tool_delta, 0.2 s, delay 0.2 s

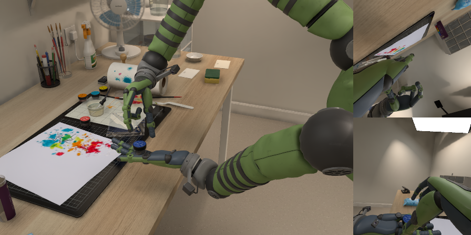R -90 483 780, 9 72 -69, -54 -55 -64, 51, tips 15 -8 147, 15 83 143, 7 33 81. L -91 454 758, -53 -82 21, 72 -57 -40, 31, tips 63 -122 85, 27 -162 112, 4 -173 119. Camera 646, 0 50 87, 100 -1 0

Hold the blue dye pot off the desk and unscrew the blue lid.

R497491494490503536487t500510498i500490501m500500500 L500500500t501500501i500500500m500500500
